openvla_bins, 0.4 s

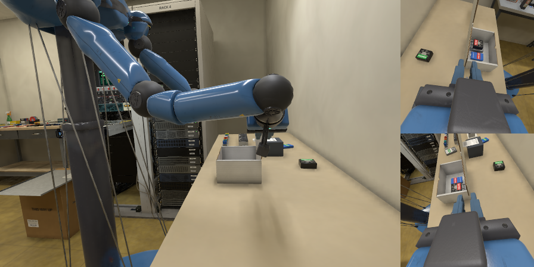R 182 0 630, 19 34 92, 98 -3 -19, 18. L 254 -71 1034, -12 64 -76, -98 3 18, 18. Base. Camera 304, -6 -99 -16

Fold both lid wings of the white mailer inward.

132 126 143 118 126 131 49 127 133 113 142 128 126 48 128 128 128
